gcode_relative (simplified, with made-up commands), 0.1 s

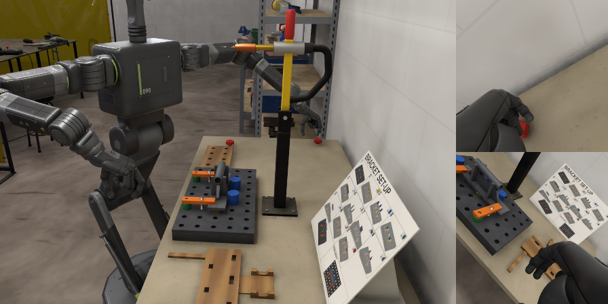R 376 -380 172, 0 0 -100, 64 77 0, 42, tips 15 18 124, 24 75 125, 6 75 125, -10 40 66, -22 39 59. L 347 694 38, 0 -1 -100, -70 -71 1, 35, tips 15 -12 124, 15 -81 125, 6 -43 74, -10 -40 66, -21 -39 60. Base. Camera 1176 -889 670, -60 70 -39, 76 65 0

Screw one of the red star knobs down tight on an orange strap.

T2 G91 G1 X-0.9 Y19.7 Z-6.3 A0.0 B0.0 C2.4 S35.0
